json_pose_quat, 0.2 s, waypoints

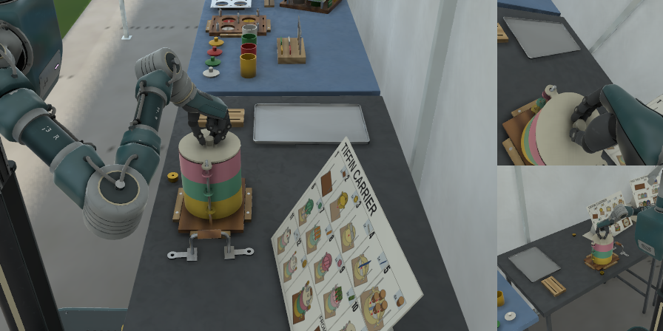R 431 27 192, -2 0 -100, 90 43 -2, 11, tips 15 32 124, 24 56 125, 7 60 125, -10 43 56, -22 42 51. Base. Camera 558 -1037 867, -3 82 -58, 100 3 -1
{"arm": {"position": [0.431, 0.027, 0.192], "rotation": [0.009, -0.532, -0.847, 0.007], "gripper": 0.011, "thumb": [0.015, 0.032, 0.124], "index": [0.024, 0.056, 0.125], "middle": [0.007, 0.060, 0.125], "ring": [-0.010, 0.043, 0.056], "little": [-0.022, 0.042, 0.051]}, "base": [0.000, 0.000, 0.000]}

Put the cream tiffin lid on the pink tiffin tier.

{"arm": {"position": [0.431, 0.024, 0.193], "rotation": [0.008, -0.532, -0.847, 0.006], "gripper": 0.000, "thumb": [0.014, 0.042, 0.121], "middle": [0.006, 0.051, 0.120], "ring": [-0.011, 0.043, 0.056], "little": [-0.022, 0.042, 0.050]}}
